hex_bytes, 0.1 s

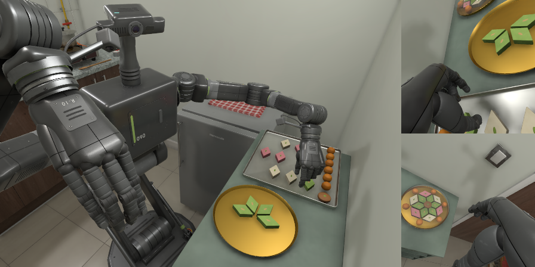R -120 257 236, 0 100 0, 75 0 -66, 96, tips 15 -12 123, 21 106 124, 4 106 125, -13 107 122, -28 104 102. L 352 593 597, -1 100 0, 11 0 99, 28, tips 15 -17 125, 15 -77 126, 6 -44 74, -9 -40 66, -21 -39 59. Base. Camera 655, 1 57 82, 100 -2 0

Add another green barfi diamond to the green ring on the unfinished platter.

8008008008008008000008008008008008008008008008008008008008008008007748938007F57EF72DB42800800800800800800800800800800800800800800800800800800
